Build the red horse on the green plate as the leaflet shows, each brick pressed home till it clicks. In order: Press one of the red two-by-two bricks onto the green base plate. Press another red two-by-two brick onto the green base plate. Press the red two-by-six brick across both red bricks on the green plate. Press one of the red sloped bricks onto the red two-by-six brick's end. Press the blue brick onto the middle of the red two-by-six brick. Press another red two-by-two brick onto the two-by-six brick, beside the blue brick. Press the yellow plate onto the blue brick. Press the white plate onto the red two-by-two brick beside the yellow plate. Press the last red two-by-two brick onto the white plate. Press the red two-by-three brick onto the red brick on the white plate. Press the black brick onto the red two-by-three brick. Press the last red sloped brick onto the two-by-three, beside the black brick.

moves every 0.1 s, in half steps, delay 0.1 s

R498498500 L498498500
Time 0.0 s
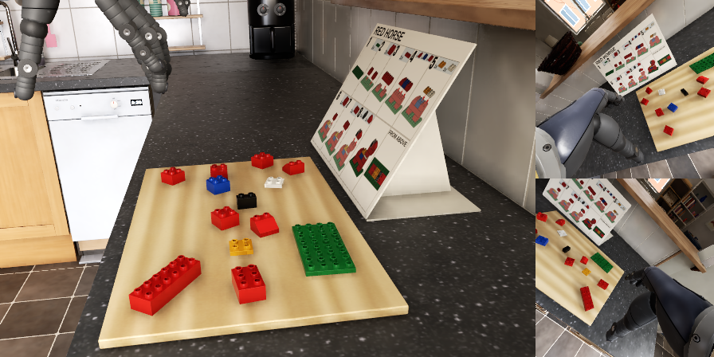C521 R458520364500600500597500525096t515488623i521606624m504606625r487607622l472604602e403513300 L448509474500600500403500475096t515512623i521394624m504394625r487393622l472396602e377493522

B504503503
B514510511
L499502506 B526520521
R504502515 L504506515 B535528528
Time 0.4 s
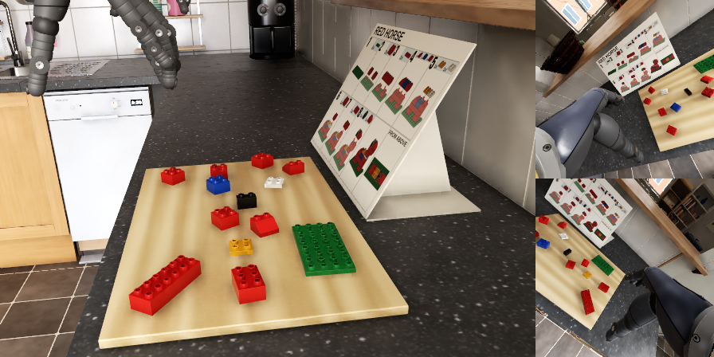C521 R463520372500600501596500528096t515488623i521606624m504606625r487607622l472604602e411513308 L449508482500600501404500472096t515512623i521394624m504394625r487393622l472396602e378493529

B540532532
B539531531
B533526526
B522517518
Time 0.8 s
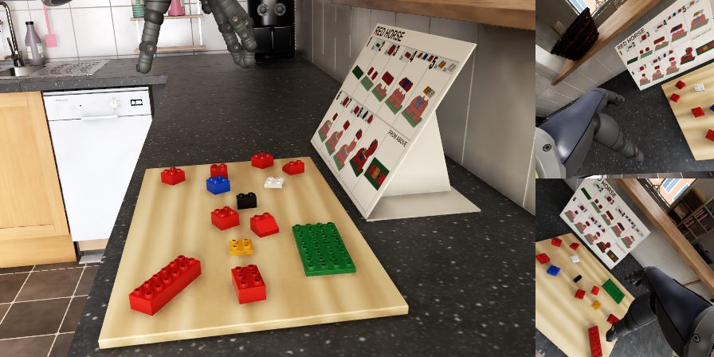C521 R480521407499600499593501537096t515488623i521606624m504606625r487607622l472604602e432513334 L456511514499600499407499463096t515512623i521394624m504394625r487393622l472396602e379493551

B509507508
hold
hold
hold
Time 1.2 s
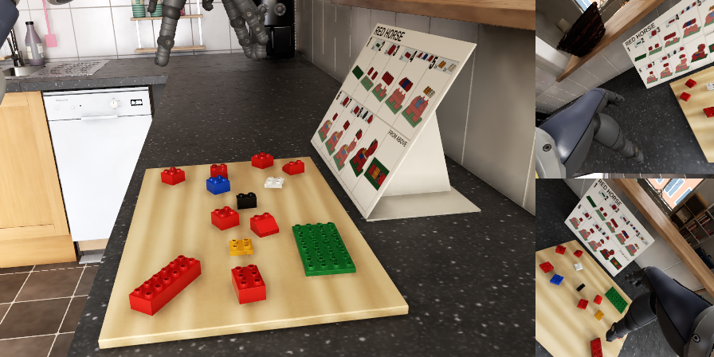C521 R479520408500600500592500538096t515488623i521606624m504606625r487607622l472604602e434513337 L454509515500600500408500462096t515512623i521394624m504394625r487393622l472396602e379493554

hold
hold
hold
hold
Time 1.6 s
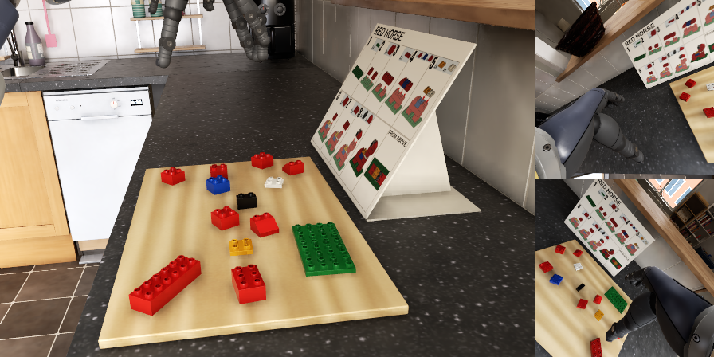C521 R481521409499600500592501538096t515488623i521606624m504606625r487607622l472604602e435513338 L456510517499600500408499461096t515512623i521394624m504394625r487393622l472396602e379493554

hold
hold
hold
Rr500499500
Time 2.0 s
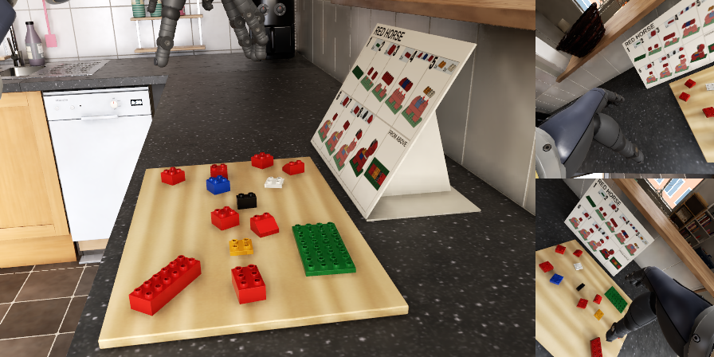C521 R480520408500600500592500538096t515488623i521606624m504606625r487607622l472604602e434513337 L455509516500600500408500461096t515512623i521394624m504394625r487393622l472396602e379493554

Ri501500500m501500500r500482501l500495503
Ri502500500r501452490l503467506
Ri502500500m502500500r502438461l507440489
Rr502458450l507444459
